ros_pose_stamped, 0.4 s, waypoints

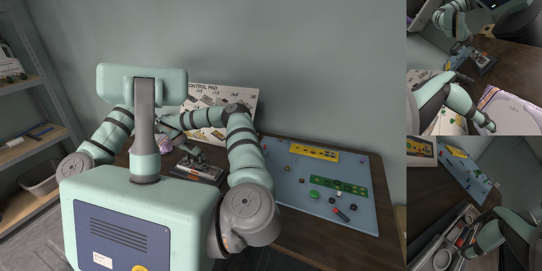R 465 42 803, 0 0 -100, -17 -99 0, 39, tips 13 4 105, 13 74 105, 5 37 62. L 583 307 879, 0 -1 -100, 13 99 -1, 81, tips 13 10 103, 18 -89 104, 3 -90 105. Base. Camera -127 -263 1342, 78 34 -52, 35 -93 -9
right_pose: {position: {x: 0.4650, y: 0.0422, z: 0.8035}, orientation: {x: -0.997, y: 0.083, z: -0.002, w: 0.002}}
right_gripper: {position: 0.0387}
right_thumb: {thumb_x: 0.0128, thumb_y: 0.0041, thumb_z: 0.1046}
right_index: {index_x: 0.0126, index_y: 0.0740, index_z: 0.1052}
right_middle: {middle_x: 0.0050, middle_y: 0.0369, middle_z: 0.0617}
left_pose: {position: {x: 0.5831, y: 0.3072, z: 0.8786}, orientation: {x: -0.067, y: -0.998, z: 0.003, w: 0.001}}
left_gripper: {position: 0.0806}
left_thumb: {thumb_x: 0.0127, thumb_y: 0.0103, thumb_z: 0.1033}
left_index: {index_x: 0.0178, index_y: -0.0890, index_z: 0.1043}
left_middle: {middle_x: 0.0034, middle_y: -0.0895, middle_z: 0.1053}
base: {forward: 0.0000, left: 0.0000, turn_left: 0.000}

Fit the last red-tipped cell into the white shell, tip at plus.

right_pose: {position: {x: 0.4627, y: 0.0223, z: 0.8244}, orientation: {x: -0.997, y: 0.083, z: -0.002, w: -0.003}}
right_gripper: {position: 0.0467}
right_thumb: {thumb_x: 0.0128, thumb_y: -0.0009, thumb_z: 0.1046}
right_index: {index_x: 0.0126, index_y: 0.0800, index_z: 0.1052}
right_middle: {middle_x: 0.0050, middle_y: 0.0369, middle_z: 0.0616}
left_pose: {position: {x: 0.5832, y: 0.3065, z: 0.8788}, orientation: {x: -0.067, y: -0.998, z: 0.002, w: 0.001}}
base: {forward: -0.0001, left: 0.0000, turn_left: 0.000}
